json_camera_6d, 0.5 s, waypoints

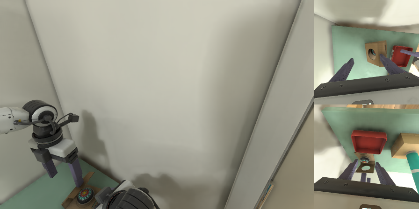R -191 308 463, -57 42 71, -61 37 -70, 69. L -314 251 514, -3 88 47, 96 16 -24, 102. Base. Camera 570, 0 -89 -46
{"right": {"position": [-0.191, 0.308, 0.463], "rotation": [0.554, 0.832, -0.042, -0.606, 0.368, -0.705], "gripper": 0.069}, "left": {"position": [-0.314, 0.251, 0.514], "rotation": [0.291, -0.444, 0.847, 0.956, 0.159, -0.245], "gripper": 0.102}, "base": [0.000, 0.000, 0.000]}

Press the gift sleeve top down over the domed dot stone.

{"right": {"position": [-0.227, 0.298, 0.503], "rotation": [0.554, 0.831, -0.043, -0.606, 0.368, -0.705], "gripper": 0.082}, "left": {"position": [-0.346, 0.223, 0.516], "rotation": [0.291, -0.447, 0.846, 0.957, 0.150, -0.250], "gripper": 0.102}, "base": [0.000, 0.000, 0.000]}
